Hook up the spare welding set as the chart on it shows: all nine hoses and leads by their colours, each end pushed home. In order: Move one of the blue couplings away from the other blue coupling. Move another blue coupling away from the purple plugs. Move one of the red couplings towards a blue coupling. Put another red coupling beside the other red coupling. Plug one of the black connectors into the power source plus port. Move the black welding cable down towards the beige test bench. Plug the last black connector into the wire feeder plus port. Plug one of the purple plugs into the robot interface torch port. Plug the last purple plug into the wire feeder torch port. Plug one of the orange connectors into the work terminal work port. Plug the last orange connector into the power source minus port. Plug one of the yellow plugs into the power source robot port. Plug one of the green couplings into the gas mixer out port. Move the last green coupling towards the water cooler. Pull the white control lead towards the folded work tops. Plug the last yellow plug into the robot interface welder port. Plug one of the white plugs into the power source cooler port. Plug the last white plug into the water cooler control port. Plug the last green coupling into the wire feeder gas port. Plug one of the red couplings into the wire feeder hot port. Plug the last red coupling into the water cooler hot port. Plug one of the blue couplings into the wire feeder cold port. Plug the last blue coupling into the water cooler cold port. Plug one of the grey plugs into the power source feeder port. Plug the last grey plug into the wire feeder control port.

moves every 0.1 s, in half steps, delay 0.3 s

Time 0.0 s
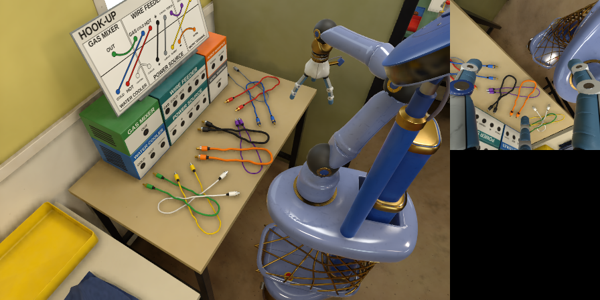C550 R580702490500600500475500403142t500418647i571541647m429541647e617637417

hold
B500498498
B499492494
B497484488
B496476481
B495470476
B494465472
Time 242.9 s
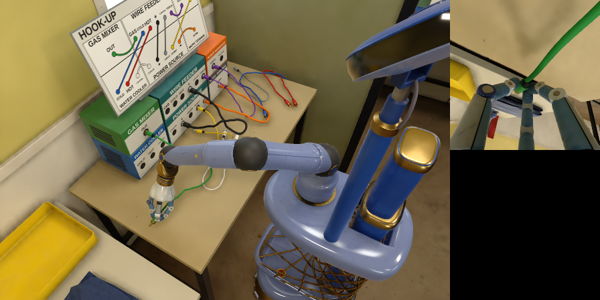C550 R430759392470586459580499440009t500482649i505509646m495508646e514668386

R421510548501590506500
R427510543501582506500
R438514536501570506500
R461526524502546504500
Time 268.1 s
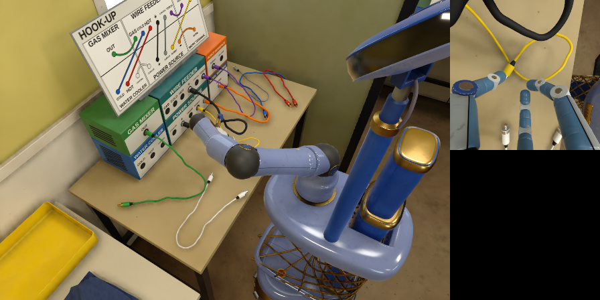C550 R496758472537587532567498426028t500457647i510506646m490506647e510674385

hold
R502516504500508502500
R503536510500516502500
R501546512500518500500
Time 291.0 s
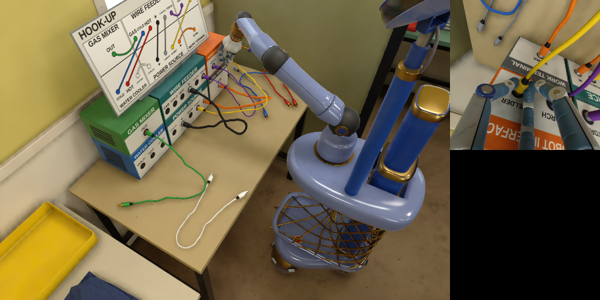C550 R496726587465590527438499422009t500481648i508507647m499508645e542667493

R492500503
hold
R492500501t500538475i464475463
hold
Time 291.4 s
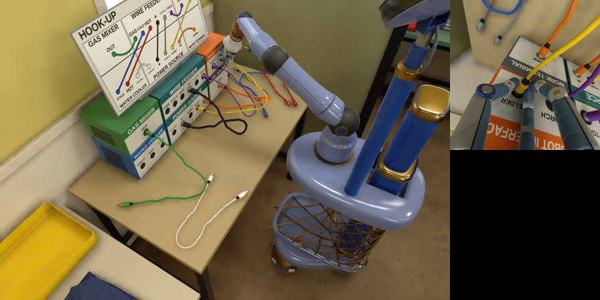C550 R496726587465590526440500420009t500482648i508508647m498508645e542667493

Rt500535479i467476467m527477471
Rt500501497i500494497m492497502
Rt500489497i508495498
Rt500490496i510494498
Rt500490496i509494498m489498502
Rt500480499i505495499m483497502
Rt500482502i499496501m482494501
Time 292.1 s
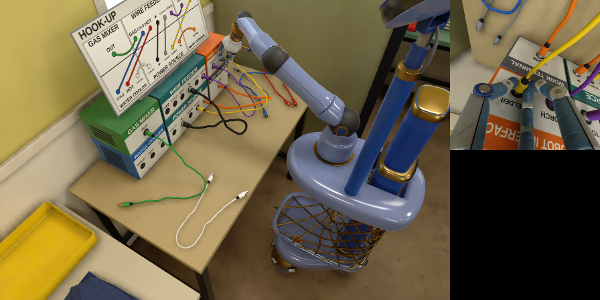C550 R495726587465590526440499420012t500478647i510507646m497507645e542667493

Rt500488503i490498500m481493501
hold
hold
Ri492505499m494500504
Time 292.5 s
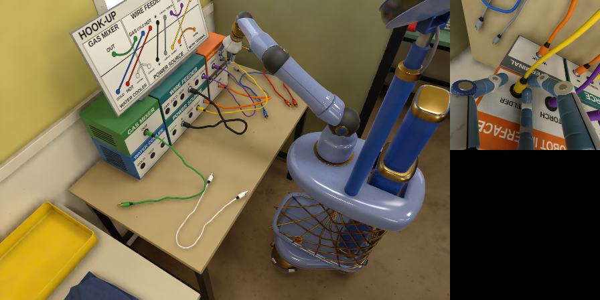C550 R495726586464590526440499420027t500461644i518503645m496506645e543667493

Ri491506499m492499505
Ri492506498m490498505
Ri498501499m485497505
Ri502497499m482496503
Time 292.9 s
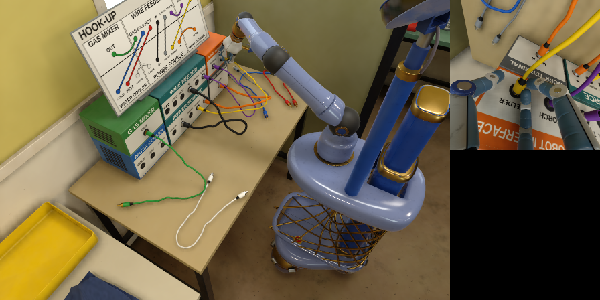C550 R496726586464589526441499420029t500454647i512504647m493506644e543666493

R500492498i504496500m481494501
R507480487i503496500m483491498
R527464473m484492498
R548456463m490499498
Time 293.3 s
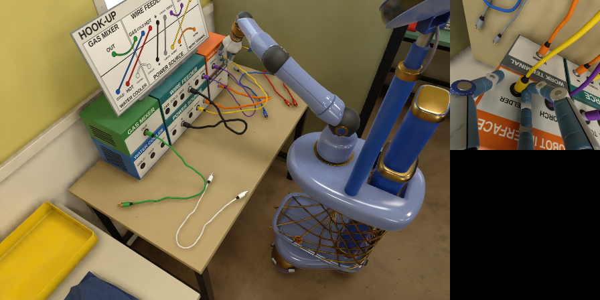C550 R495725586464589526441500419029t500454647i507510646m492507648e543666493

R566454447t500501500m505506500
R573458431t500502500m511507501
R553468411m511505502
R519480393t500502500m508502501
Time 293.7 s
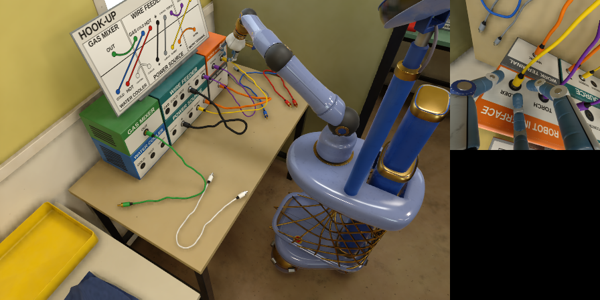C550 R499720582464590526440500420037t500454647i510506646m477498646e545659486

R494486383
R484486380e530476401
R480488379
R480490379
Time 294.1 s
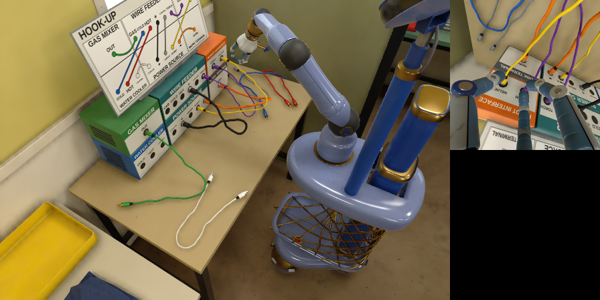C550 R511712563464589527440499420030t500456647i510505646m488505647e554646468

R480488379
R480488379
R480490381
R480490381
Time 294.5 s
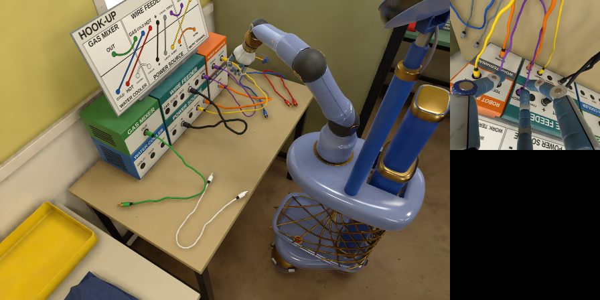C550 R507709537464589527440500420028t500457647i510505646m490505647e562642446

R480488379
R480488379
R480490381
R480490383e533534435
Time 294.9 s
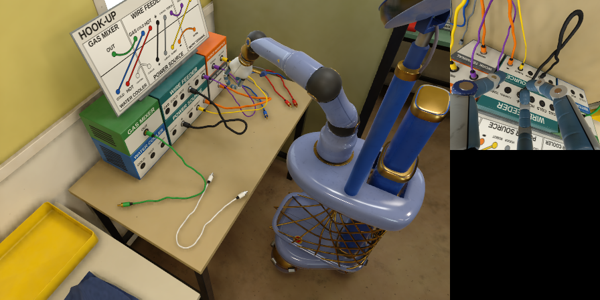C550 R503707511464589527440499420028t500457647i510505646m490505647e569645426

R482490398e531528451
R488492420e522522464
R493496451e512512479
R496500479e505504494
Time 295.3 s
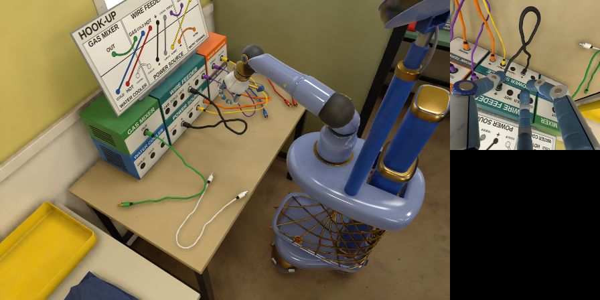C550 R498704486464590526440500420028t500457647i510506646m490505647e575653409

Re502498502
hold
hold
R502498500
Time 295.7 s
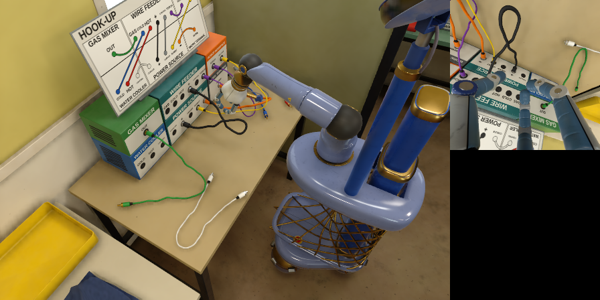C550 R496703474464590526440499420028t500457647i510505646m490505647e579656404

R503496506496504500500
R505494515492512501500
R505490525484520502500e487482525
R511484533477528504500e486472539
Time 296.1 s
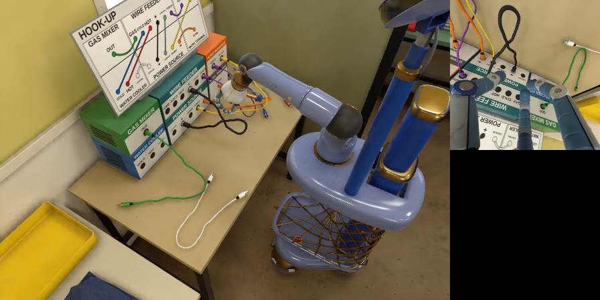C550 R496703474464590526440499420028t500457647i510505646m490505647e579656404

R515480548471536505500e485466549
R518480556465544506500e484462561
R518482562461546508500e484460573
R515490568457544510500e487458583
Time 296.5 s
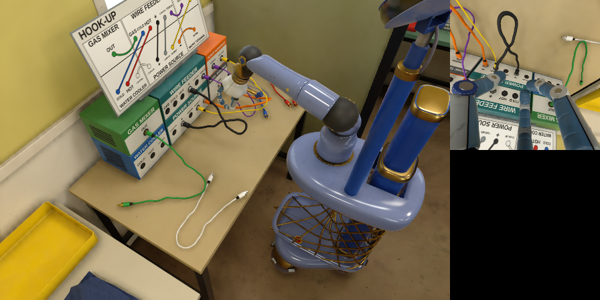C550 R498701479466592520429489430028t500457647i510505646m490505647e576652409

R505504569456538514500e493456592
R489520563460528522500e502458597
R473534549465518529500e512464594
R464538536472512533500e521470589
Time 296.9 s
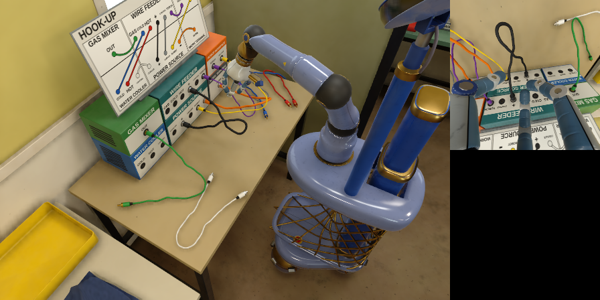C550 R501697490466594507414471459028t500457647i510505646m490505647e573644424

R461534524480510536500e532472580
R464522516484510539500e543474575
R469508513488514539500e553476570
R473494509492518537500e566478561
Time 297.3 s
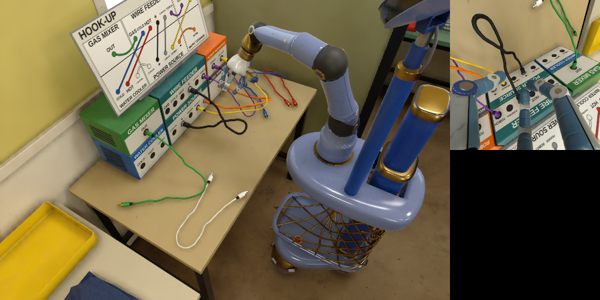C550 R496704502447584486417446489028t500457647i510505646m490505647e574636445

R478480500496522536500e577482552
R476472477503524532500e585486537
R465482434512522521500
R458508397518520504500
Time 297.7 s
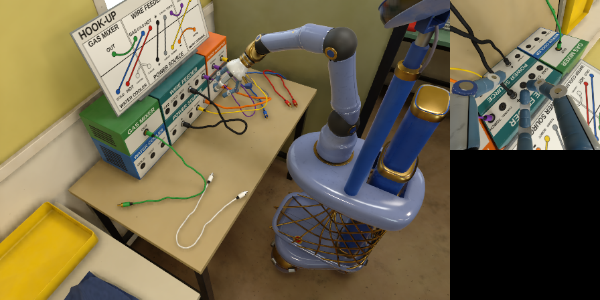C550 R489706505427567484432426502028t500457647i510505646m490505647e585631460

R466524400517524488500
R483516446514536481500
R500496498508548479500
R521480530500558476500
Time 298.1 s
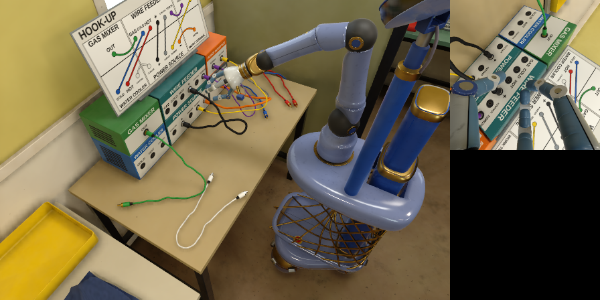C550 R481701497414551499449414508028t500457647i510505646m490505647e598629465

R540476538491562473500
R557474532485562472500
R567476511477556467500
R572478485471550465500
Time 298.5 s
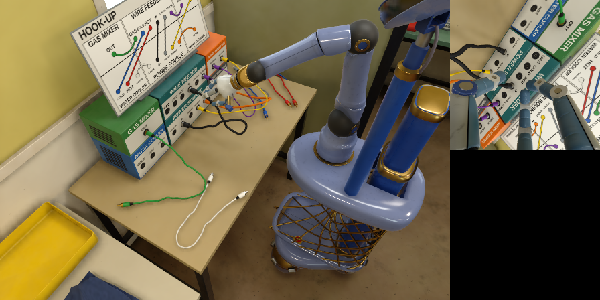C550 R480702492429564531441423523028t500457647i510505646m490506647e598629463

R571480459470540463500
R563482438468530460500
R550486429468522458500e463504490
R529494431472512461500e448506499
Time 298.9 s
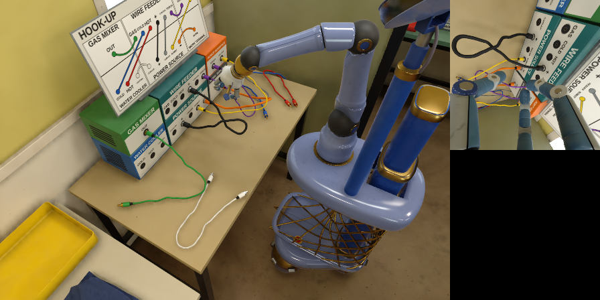C550 R495697495462582542443443559028t500457647i510505646m490505647e599629462

R515504435474508459500e432510511
R498514443476504463500e421516522
R479522474484502476500e431518529
R473526489490498485500e439520530
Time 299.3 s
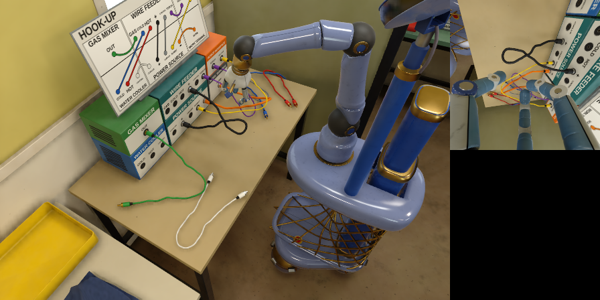C550 R505694484486594531443466575028t500457647i510505646m490505647e594629460

R472526495491498489500e449518529
R474524499493500491500e457518528
R480518502492500495500e467516527
R484514502494498497500e477512524
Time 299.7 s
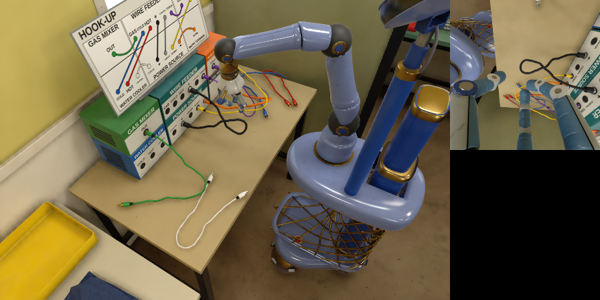C550 R504698473508598517440491579028t500457647i510505646m490505647e579633466

R488510501496500498500e484510516
R492506501496500500500e489506511
R496502502498500500500
hold
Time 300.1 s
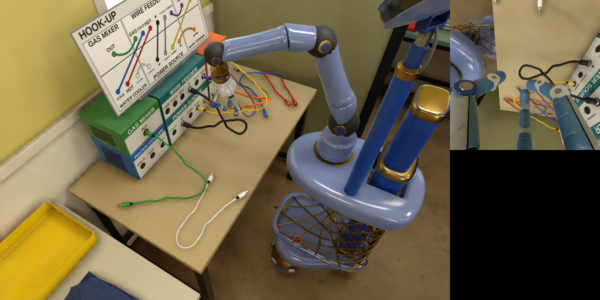C550 R499702473513598513439498579028t500457647i510505646m490505647e572636471

hold
hold
R504520482502500498500
R506542462505500494500
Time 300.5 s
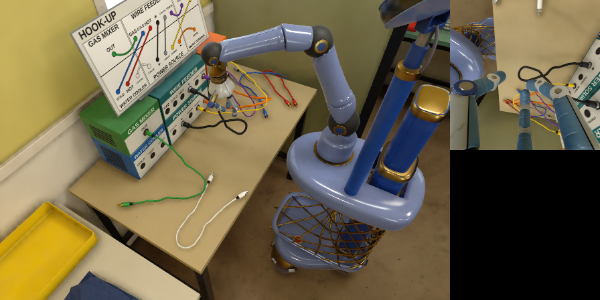C550 R498703473514598511439500579028t500457647i510505646m490505647e570637473

R505558448507500493500
R508568443507500491500
R508572439507500489500
R508572439507500489500
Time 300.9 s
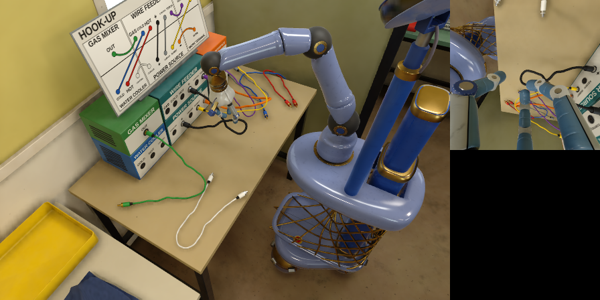C550 R499709468517598513439500579028t500457647i510505646m490505647e569638472

R509572437507500491500
R508572439507500491500
R508572439507500491500
R508572439507500491500
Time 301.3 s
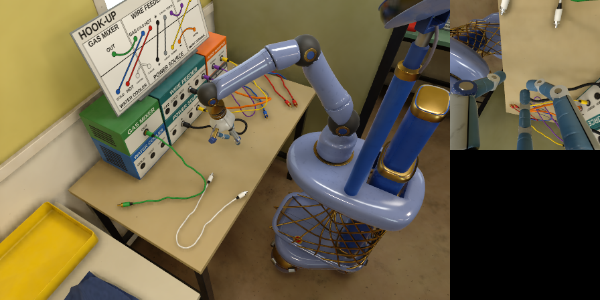C550 R501725455525595519439500579028t500457647i510505646m490505647e560642468

R508572439507500491500e451544473
R508572439507500491500
R508572439507500491500
R510570441505500490500
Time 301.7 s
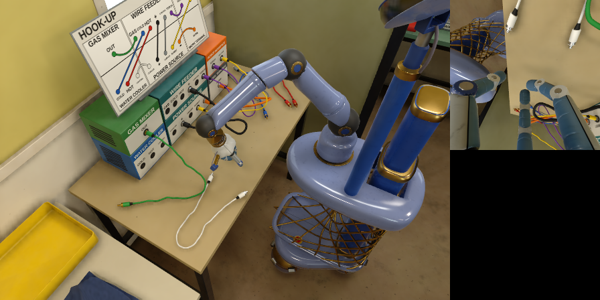C550 R503741441532591525439500579028t500457647i510505646m490505647e549650462

R507560448505500492500
R506548458505500494500
R504528476
hold
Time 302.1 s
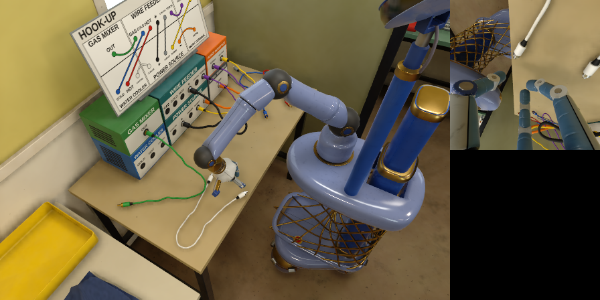C550 R505757428539587530439500579028t500457647i510505646m490505647e539662453

R500500500
hold
R500504500
R502526500500504500500
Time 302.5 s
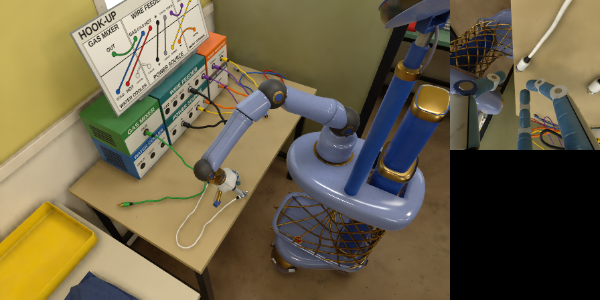C550 R505762424541586531439500579028t500457647i510505646m490505647e535668448

R504550500500508500500
R504556500500506500500
R502548502
R502528500e489518505
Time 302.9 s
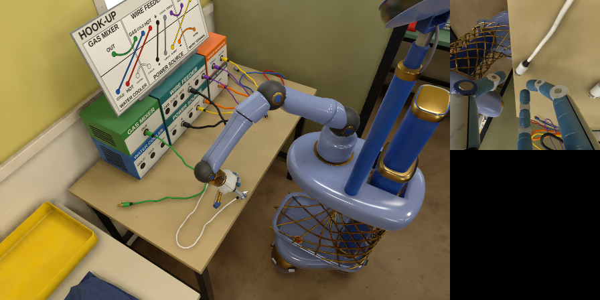C550 R506766424541586530441500581028t500457647i510505646m490505647e534669448

R500510500e495508508
Ri502501502
Ri505501503
Rt500511499i501500502m505498498
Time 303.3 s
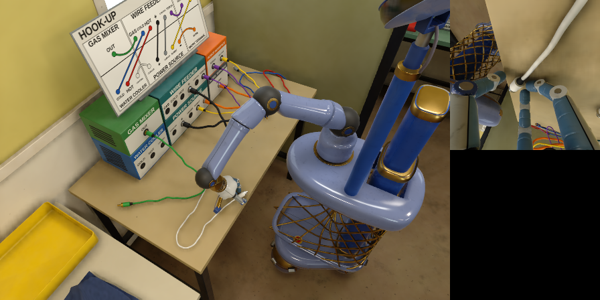C550 R506774424542586530442500582027t500457647i509505646m490505647e531674448

Rt500514503i500499501
Rt500517502i497497500
Rt500518500i497496499
Rt500522496i497498498
Rt500523494
